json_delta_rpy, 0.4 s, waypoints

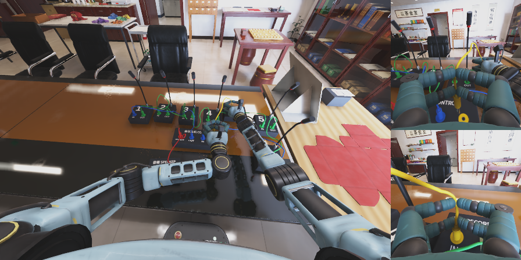R 779 -160 95, 97 23 -12, 23 -97 -3, 0, tips 19 -7 109, 19 8 109, -19 7 109, -19 -6 108. L 543 -52 167, 100 8 -3, 7 -100 -6, 0, tips 19 6 109, 19 -7 110, -19 -8 110, -19 7 110. Base. Head 4 50. Camera 129 6 599, 64 4 -77, 7 -100 0

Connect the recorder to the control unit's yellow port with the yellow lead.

{"right": {"position": {"x": -3.1, "y": -2.1, "z": 0.0}, "rotation": {"roll": 0.1, "pitch": 0.1, "yaw": -0.1}, "grip": 0.19, "thumb": {"thumb_x": 0.0, "thumb_y": -12.7, "thumb_z": 0.0}, "index": {"index_x": 0.0, "index_y": 11.9, "index_z": 0.1}, "middle": {"middle_x": 0.0, "middle_y": 13.8, "middle_z": 0.3}, "ring": {"ring_x": 0.0, "ring_y": -13.9, "ring_z": 0.5}}, "left": {"position": {"x": 0.5, "y": -0.9, "z": -0.1}, "rotation": {"roll": 0.1, "pitch": 0.0, "yaw": 0.0}, "thumb": {"thumb_x": 0.0, "thumb_y": -4.2, "thumb_z": -3.0}, "index": {"index_x": 0.0, "index_y": 6.2, "index_z": -4.2}, "middle": {"middle_x": 0.0, "middle_y": 7.2, "middle_z": -5.1}, "ring": {"ring_x": 0.0, "ring_y": -7.1, "ring_z": -5.1}}, "base": {"forward": -0.1, "left": -0.1, "turn_left": 0.0}, "head": {"pan": 0.2, "tilt": 0.0}}
